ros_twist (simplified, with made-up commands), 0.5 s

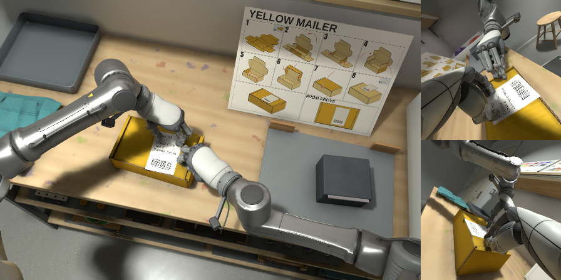R 518 125 77, 32 48 -82, 46 67 58, 0, tips 18 49 132, 25 58 135, 6 53 134, -11 44 66. L 575 184 82, 0 -3 -100, 0 100 -3, 38, tips 14 -24 134, 26 -78 135, 7 -79 136, -11 -43 71. Base. Camera 166 0 969, 43 8 -90, 22 -98 2

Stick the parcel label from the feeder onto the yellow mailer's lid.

right_twist: {linear: {x: 0.000, y: 0.000, z: 0.000}, angular: {x: 0.00, y: 0.00, z: 0.00}}
right_gripper: {position: 0.000}
right_thumb: {thumb_x: 0.001, thumb_y: 0.000, thumb_z: -0.001}
right_index: {index_x: 0.001, index_y: 0.001, index_z: 0.001}
right_middle: {middle_x: 0.000, middle_y: 0.000, middle_z: 0.001}
right_ring: {ring_x: 0.000, ring_y: 0.004, ring_z: -0.006}
left_twist: {linear: {x: 0.011, y: 0.002, z: -0.001}, angular: {x: 0.05, y: -0.01, z: -0.07}}
left_gripper: {position: 0.039}
left_thumb: {thumb_x: 0.000, thumb_y: 0.000, thumb_z: 0.000}
left_index: {index_x: 0.000, index_y: 0.000, index_z: 0.000}
left_middle: {middle_x: 0.000, middle_y: 0.000, middle_z: 0.000}
left_ring: {ring_x: 0.000, ring_y: 0.000, ring_z: 0.000}
cmd_vel: {linear: {x: 0.000, y: 0.000}, angular: {z: 0.000}}
